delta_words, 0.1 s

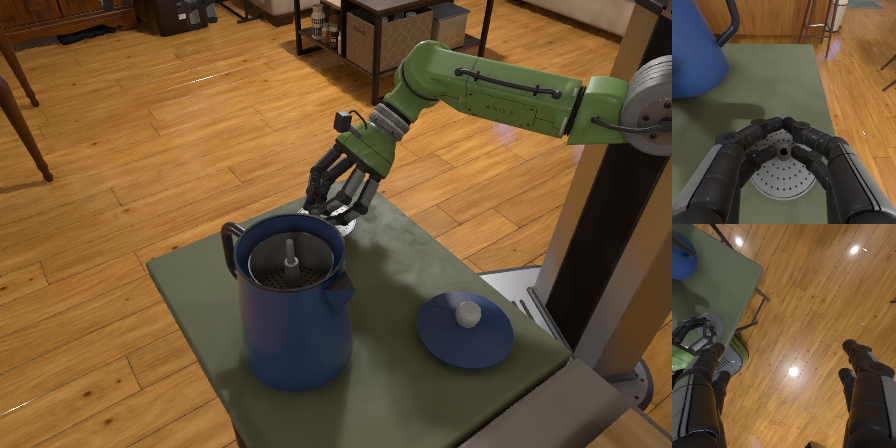R -248 259 746, -5 100 -8, -90 -1 43, 126, tips 18 -74 147, 18 74 147, -18 74 147, -18 -74 147. L -27 515 616, -63 67 -40, -54 0 84, 0, tips 18 4 147, 18 -8 146, -18 -15 146, -18 16 146. Camera 545, 0 66 75, 100 1 0

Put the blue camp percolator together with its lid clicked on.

R right 0m500500500r500500500 L right 1 up 15 near 1 ccw 1t500497498i500505498m500504499r500496499
